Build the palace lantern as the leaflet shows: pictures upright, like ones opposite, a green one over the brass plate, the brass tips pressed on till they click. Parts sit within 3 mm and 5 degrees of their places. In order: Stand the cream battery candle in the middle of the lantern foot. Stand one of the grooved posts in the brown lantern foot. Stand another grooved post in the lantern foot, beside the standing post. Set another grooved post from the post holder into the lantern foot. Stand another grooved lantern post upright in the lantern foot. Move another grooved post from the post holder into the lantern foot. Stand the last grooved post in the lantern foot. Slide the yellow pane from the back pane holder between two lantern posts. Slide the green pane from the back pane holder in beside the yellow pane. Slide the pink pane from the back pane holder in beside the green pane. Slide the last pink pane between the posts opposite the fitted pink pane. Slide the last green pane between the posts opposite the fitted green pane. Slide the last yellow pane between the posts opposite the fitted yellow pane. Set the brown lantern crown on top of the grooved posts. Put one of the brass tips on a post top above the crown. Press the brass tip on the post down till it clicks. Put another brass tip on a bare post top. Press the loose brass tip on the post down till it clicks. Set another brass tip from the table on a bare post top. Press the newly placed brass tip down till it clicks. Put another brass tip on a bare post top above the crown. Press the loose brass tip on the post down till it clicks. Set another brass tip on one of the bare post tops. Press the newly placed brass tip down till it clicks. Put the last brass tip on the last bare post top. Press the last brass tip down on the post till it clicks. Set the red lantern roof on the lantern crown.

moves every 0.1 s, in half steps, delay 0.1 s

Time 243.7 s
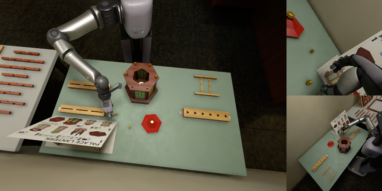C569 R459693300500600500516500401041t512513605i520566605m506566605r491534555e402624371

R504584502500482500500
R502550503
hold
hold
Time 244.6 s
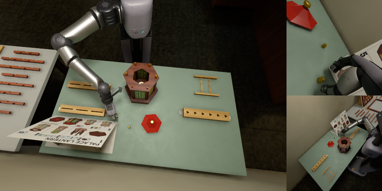C569 R459705300500600500524500403036t512515605i520564605m506564605r491534555e404628369

R501542502t500505500i500495500m500495500
R500540500t500504500i500495500m500495500
R501534502t500504500i500495500m500495500
R500522500t500504500i500495500m500494500
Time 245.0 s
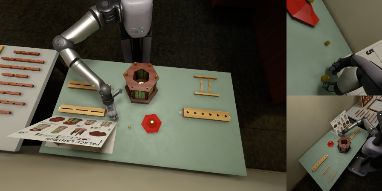C569 R459711300500600500524500403023t512521605i520557605m506557605r491534555e405630367

Rt500504500i500495500m500494500
Rt500504500i500495500m500494500
R501500502t500505500i500495500m500494500
Rt500505500i500495500m500494500
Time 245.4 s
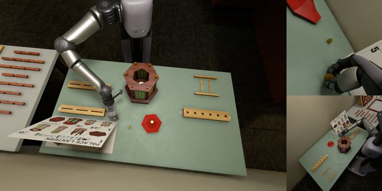C569 R459713300500600500524500403013t513526605i520551605m506550606r491534555e406631367

Rt500500499i500494500m499499500
Rt500506498i499498499m499497498
Rt501513496i499496498m499495497r500500498
Rt502515496m500494497
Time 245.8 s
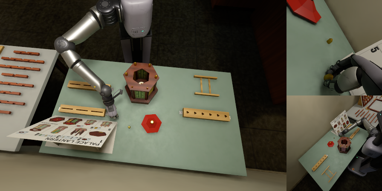C569 R459713300500600500524500403010t512526605i520548606m505548605r491534555e406631367

R501496502t501511497i499496498m500496498r500500497
R501482502i498495498
R501464502m500495498r500500498
R503438501499504498500r500500498
